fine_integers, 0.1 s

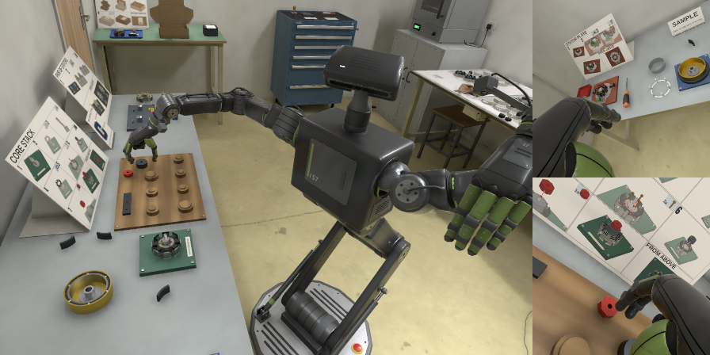R 383 -604 70, -1 -2 -100, 87 -49 0, 62, tips 15 9 125, 23 86 125, 6 85 125, -10 40 66, -21 39 59. L 280 402 438, 0 0 -100, -100 0 0, 96, tips 15 12 123, 21 -106 124, 4 -106 125, -13 -107 122, -28 -104 102. Base. Camera 804 495 774, -57 -60 -56, -76 65 7
38254,-60362,6959,27079,15777,-289,6160,1495,858,12480,2326,8571,12543,592,8463,12539,-977,4015,6575,-2088,3894,5909,27989,40242,43849,-22216,22204,-25,9600,1501,1197,12309,2112,-10565,12424,400,-10618,12530,-1256,-10691,12154,-2816,-10436,10223,0,0,0

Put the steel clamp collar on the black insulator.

36925,-65300,4278,26587,16597,-128,6075,1493,880,12481,2326,8488,12564,592,8383,12538,-977,4015,6475,-2088,3894,5809,27983,40186,43880,-22219,22208,-7,9600,1500,1197,12309,2112,-10565,12424,400,-10618,12530,-1256,-10692,12154,-2816,-10435,10223,-2,4,2
